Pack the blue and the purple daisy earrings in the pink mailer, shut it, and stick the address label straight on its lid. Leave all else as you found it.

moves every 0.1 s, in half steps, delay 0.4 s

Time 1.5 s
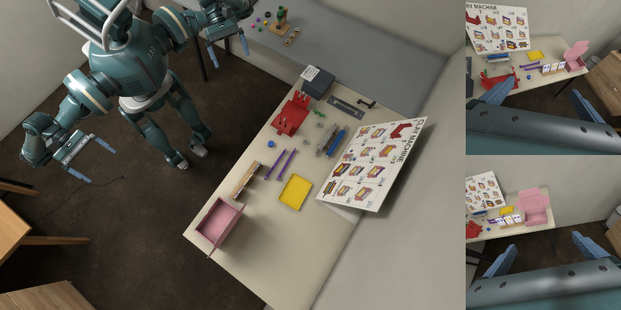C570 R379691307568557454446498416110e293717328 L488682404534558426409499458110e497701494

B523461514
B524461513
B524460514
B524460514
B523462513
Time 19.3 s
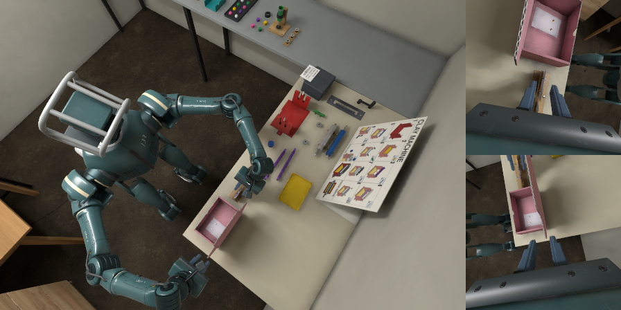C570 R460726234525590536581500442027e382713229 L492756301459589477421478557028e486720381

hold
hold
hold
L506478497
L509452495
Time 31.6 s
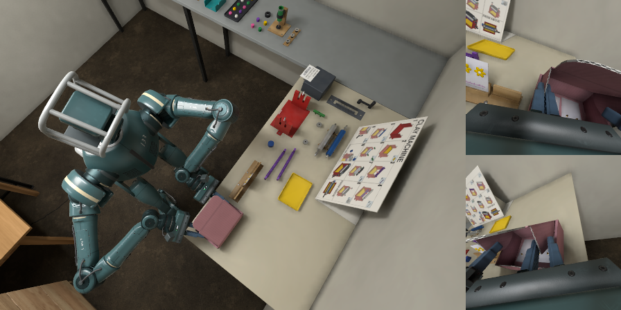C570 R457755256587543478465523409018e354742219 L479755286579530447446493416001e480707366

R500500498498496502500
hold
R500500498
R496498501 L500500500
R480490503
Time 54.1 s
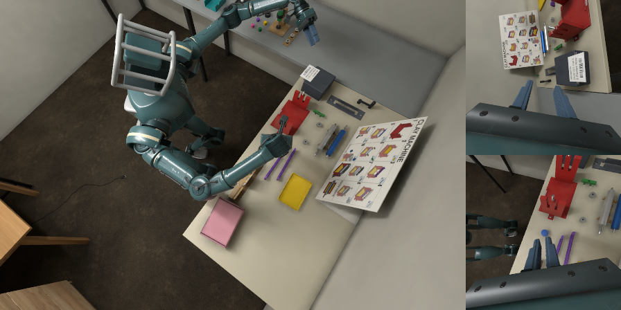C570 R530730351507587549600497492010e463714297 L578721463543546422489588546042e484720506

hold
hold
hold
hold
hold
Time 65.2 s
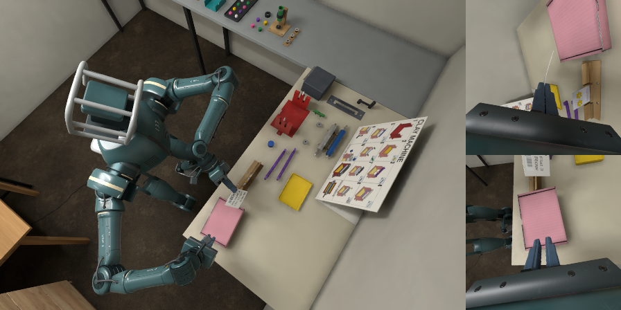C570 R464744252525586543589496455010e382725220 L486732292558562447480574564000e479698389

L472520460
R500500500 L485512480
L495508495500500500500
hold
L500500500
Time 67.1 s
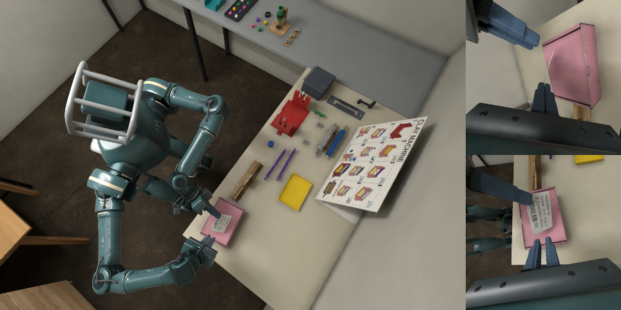C570 R464744252525586543589496455010e381725220 L472742273560563450475574563000e472701367

R511520523 L502532516
R512522525 L504532514
R512524525 L502532512
R514526524e508500501 L501528508
R511528523 L501524504
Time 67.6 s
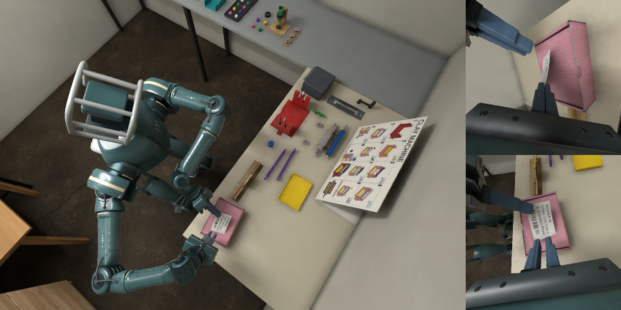C570 R466748256529583548588496453010e381728220 L472749276560562450476574563000e474703369

R509526519 L500518502
R506524513 L500512500
R505520509
R503518506
R500516502
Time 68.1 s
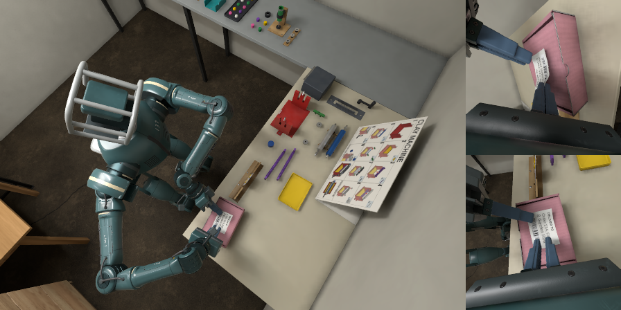C570 R470754262529583548588496453010e383729221 L473756278560563450476574563000e476707369

R500514500
hold
hold
hold
hold
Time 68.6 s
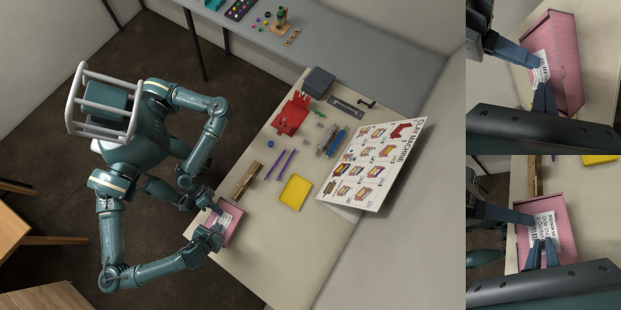C570 R471759264529583548588496453010e384730221 L473757278560563450476573564000e476707369

hold
hold
hold
hold
hold
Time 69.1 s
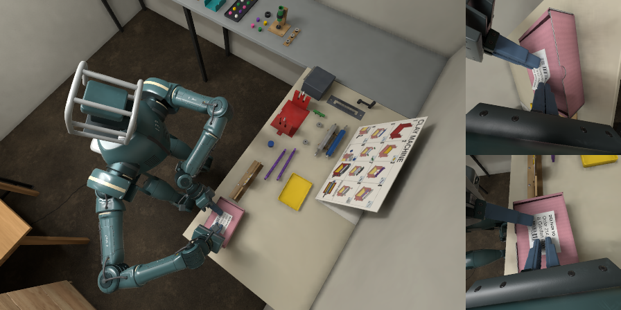C570 R471759264529583548588496453010e384730221 L473757278560563450476573564000e476707369

hold
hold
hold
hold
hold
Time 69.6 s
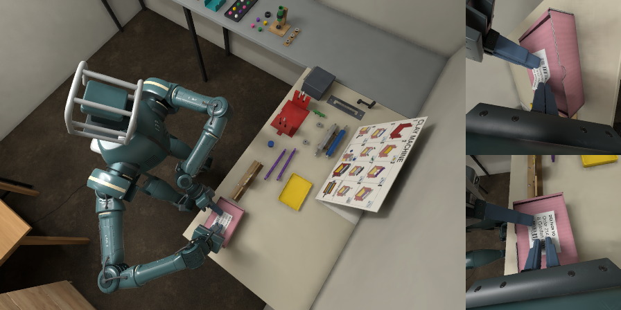C570 R471759264529583548588496453010e384730221 L473757278560563450476573564000e476707369

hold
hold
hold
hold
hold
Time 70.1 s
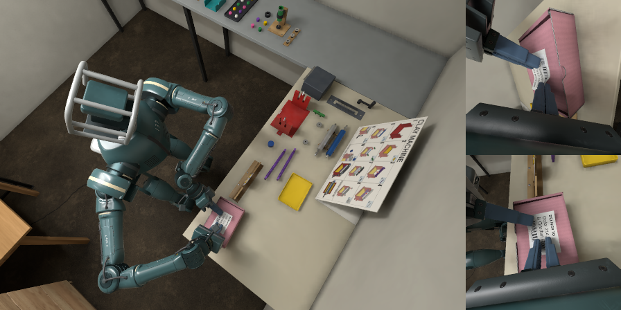C570 R471759264529583548588496453010e384730221 L473757278560563450476573564000e475707369

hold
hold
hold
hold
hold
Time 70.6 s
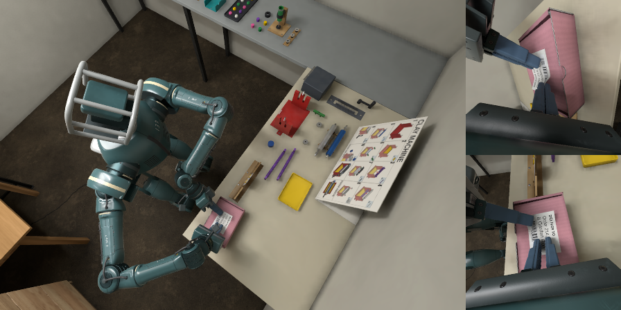C570 R471759264529583548588496453010e384730221 L473757278560563450476573564000e475707369

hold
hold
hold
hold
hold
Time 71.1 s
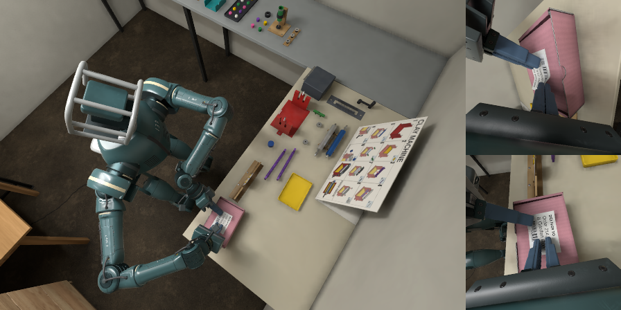C570 R471759264529583548588496453010e384730221 L473757278560563450476573564000e475707369

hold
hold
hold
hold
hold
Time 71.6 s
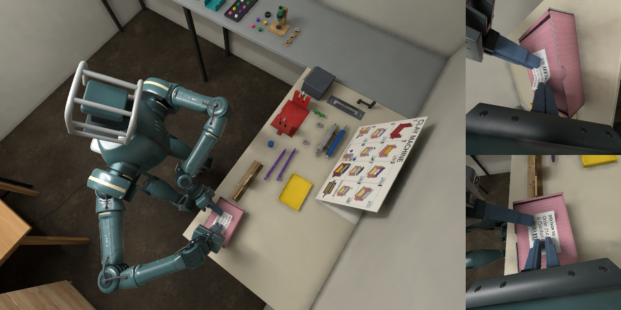C570 R471759264529583548588496453010e384730221 L473757278560563450476573564000e475707369

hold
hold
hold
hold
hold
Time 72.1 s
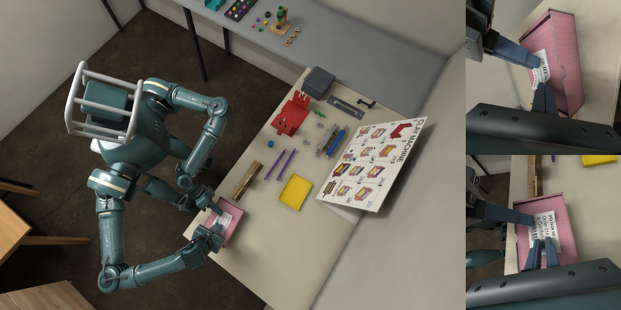C570 R471759264529583548588496453010e384730221 L473757278560563450476573564000e475707369

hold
L500500500500500500500
hold
hold
hold
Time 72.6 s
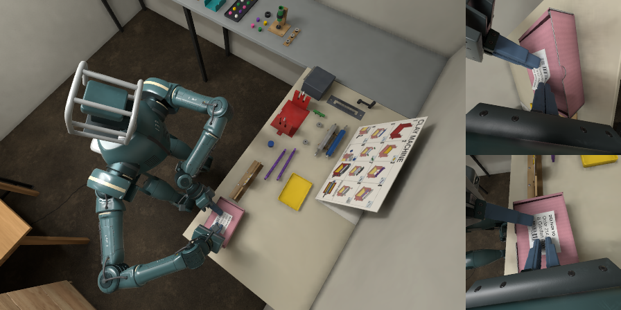C570 R471759264529583548588496453010e384730221 L473757278560563450476573564000e475707369

hold
hold
hold
hold
L500500500500500500514
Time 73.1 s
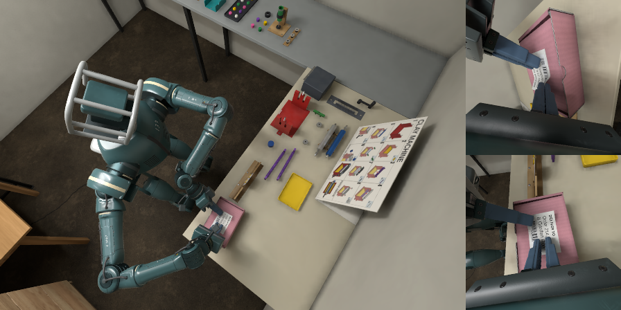C570 R471759264529583548588496453010e384730221 L473757278560563450476573564000e475707369

hold
hold
hold
hold
L491492505
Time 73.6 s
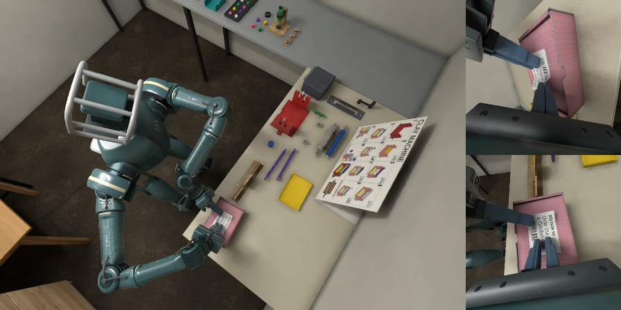C570 R471759264529583548588496453010e384730221 L473757278560563450476573564008e475707369

L483478511
L482466517
L487464524500500500516
L491454536
L495444545
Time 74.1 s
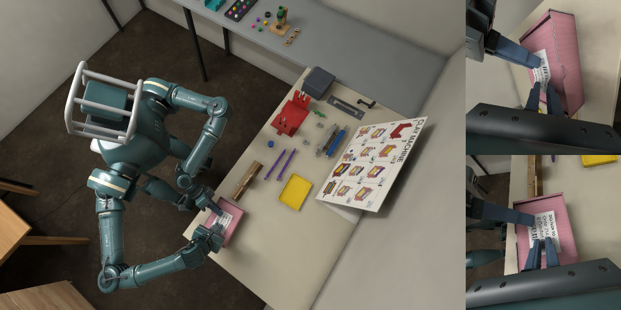C570 R471759264529583548588496453010e384730221 L472757278560563450476573564014e475706369

L495438549
L495440547500500500520
L495452537
L496466527
L498482514
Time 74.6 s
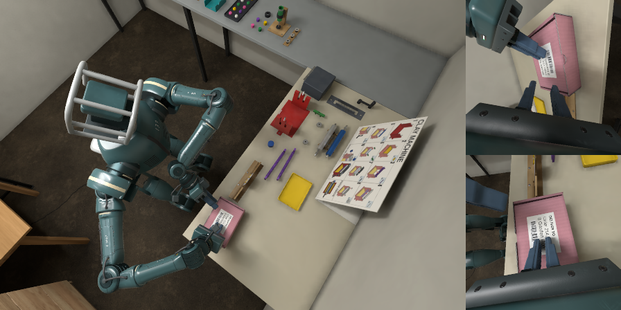C570 R471759264529583548588496453010e384730221 L468745286560562450476574563030e476700376

hold
hold
hold
hold
L502502500
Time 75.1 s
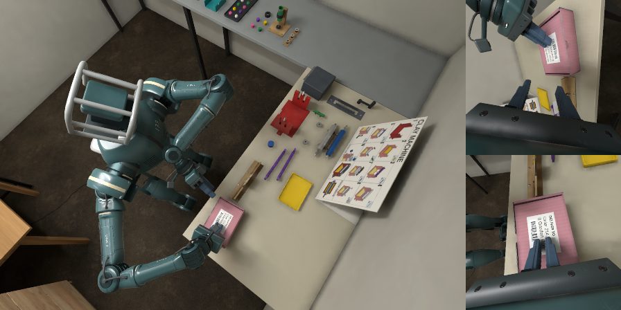C570 R471759264529583548588496453010e384730221 L467734295560562449477574563050e476694384

L504504499
hold
hold
hold
hold
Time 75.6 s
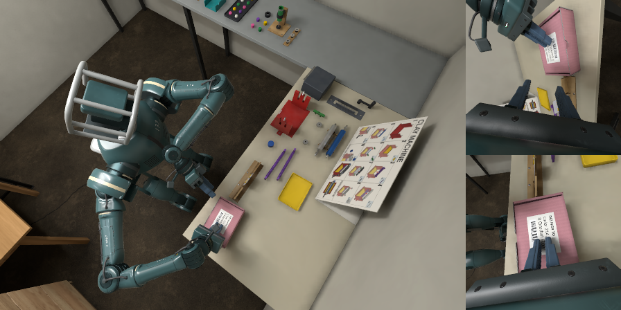C570 R471759264529583548588496453010e384730221 L467734295560562450477574563050e476694384

hold
hold
hold
hold
hold
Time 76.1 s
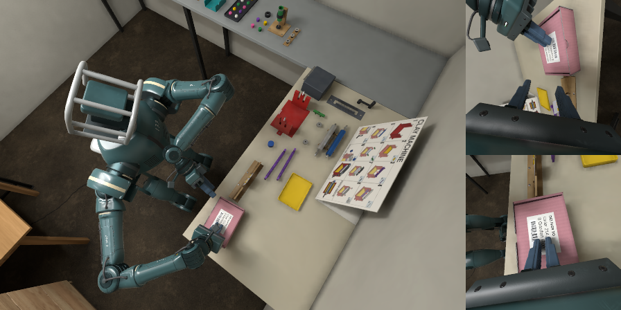C570 R471759264529583548588496453010e384730221 L467734295560562450477574563050e477694385

hold
hold
hold
R500498500
R503486504
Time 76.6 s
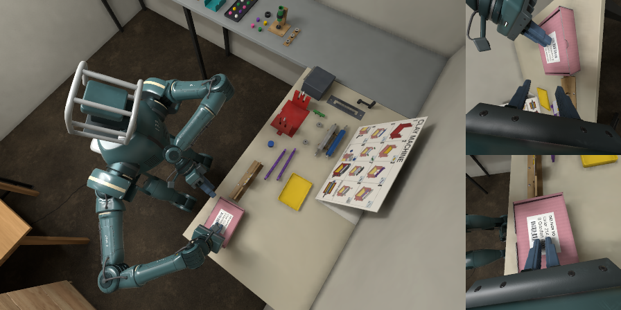C570 R471759264529583548588496453010e384730221 L467734295560562450477574563050e477694385

R513484520
R520494537
R517512530 L500500500
R506520513
R500516502
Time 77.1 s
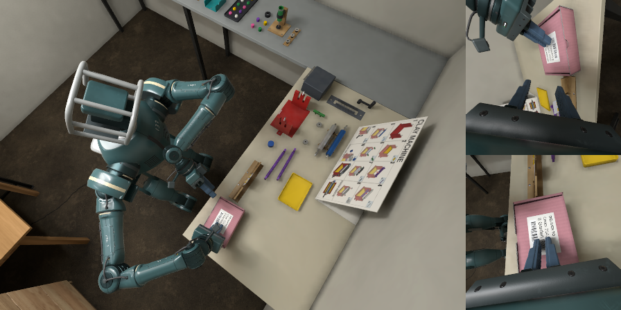C570 R471757265529583548588496453010e386729221 L467734295560562450477574563050e477694385

hold
R500496502
R503486506
R513484522
R522494537
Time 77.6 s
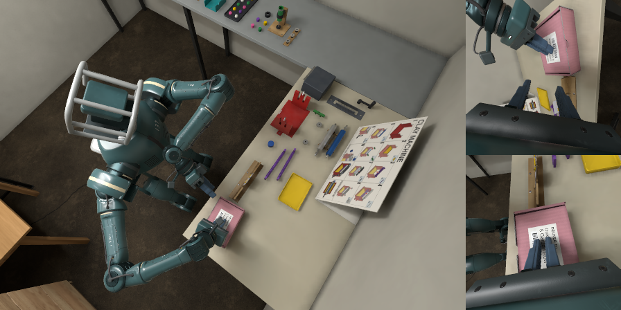C570 R474759270529583548588496453010e388730222 L467734295560562450477574563050e477694384

R519512532
R508522513
R500518502
hold
hold
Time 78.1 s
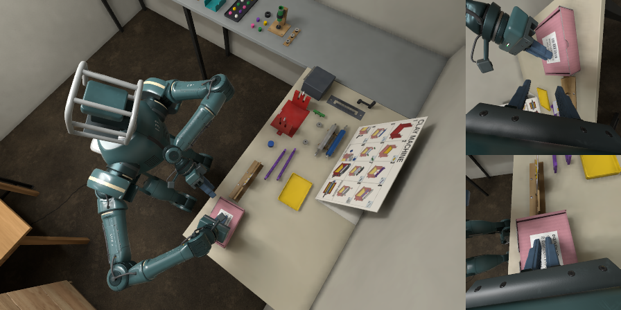C570 R476757274529583548588496453010e392730223 L467734295560562450477574563050e477694384

hold
R498490498
R491472497500500502540
R476452491
R457450486
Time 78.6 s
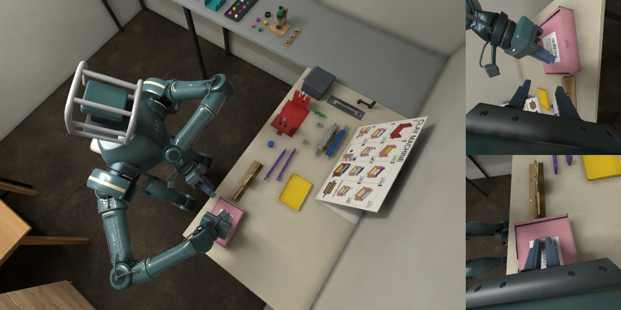C570 R478759276529583548588496453010e393731223 L467734295560562450477574563050e477694384

R446448480
R440450477
R440452477
R442456480
R455466485
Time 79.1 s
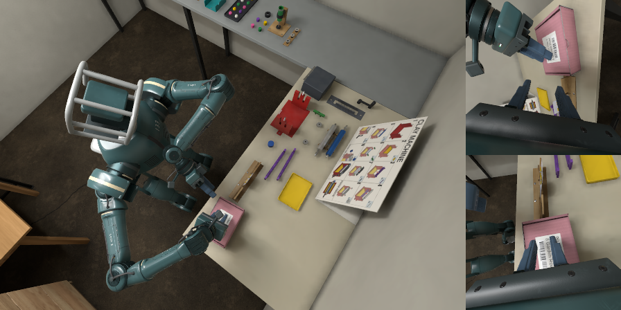C570 R471750274529583548588496453035e387727221 L467734295560562450477574563050e477694384

R468476489
R483488493
R494496499
hold
hold
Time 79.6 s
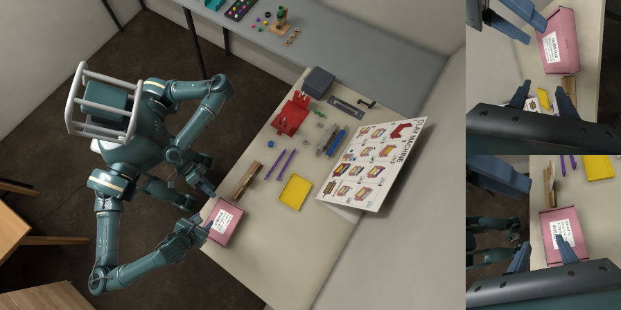C570 R458739269529583548588496453050e378725220 L467734295560562450477574563050e477694384

hold
hold
R502500500
hold
hold
